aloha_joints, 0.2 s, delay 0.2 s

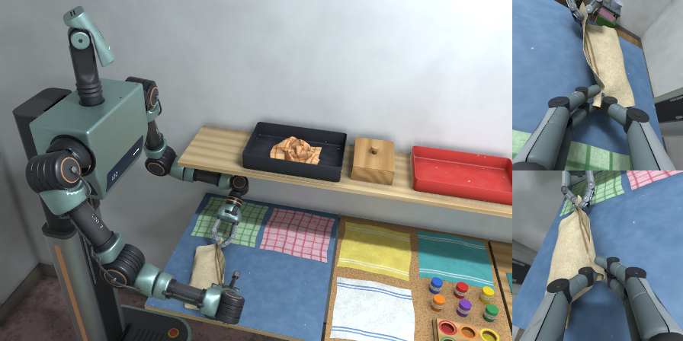R joints 20 -1 61 50 -102 4, 440 -55 819, -32 75 -58, 93 13 -34, 0, tips 0 -3 145, 12 4 147, -12 3 147. L joints -4 15 88 69 -92 15, 365 142 816, -10 -81 -58, -93 -13 34, 0, tips 0 4 145, 12 -4 147, -12 -2 147. Torso joints 781. Base. Camera 754 -1015 1975, -18 80 -56, 97 23 2
[-0.075, 0.258, 1.528, 1.197, -1.610, 0.262, 0.00, 0.000, 0.004, 0.145, 0.012, -0.004, 0.147, -0.012, -0.002, 0.147, 0.343, -0.013, 1.060, 0.864, -1.782, 0.062, 0.00, 0.000, -0.003, 0.145, 0.012, 0.004, 0.147, -0.012, 0.003, 0.147, 0.781, 0.000, 0.000, 0.000]

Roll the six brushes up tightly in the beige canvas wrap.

[-0.099, 0.257, 1.539, 1.192, -1.582, 0.228, 0.00, 0.000, -0.012, 0.137, 0.012, 0.009, 0.141, -0.012, 0.012, 0.140, 0.320, -0.011, 1.069, 0.865, -1.756, 0.026, 0.00, 0.000, 0.013, 0.136, 0.012, -0.011, 0.140, -0.012, -0.011, 0.140, 0.781, 0.000, 0.000, 0.000]
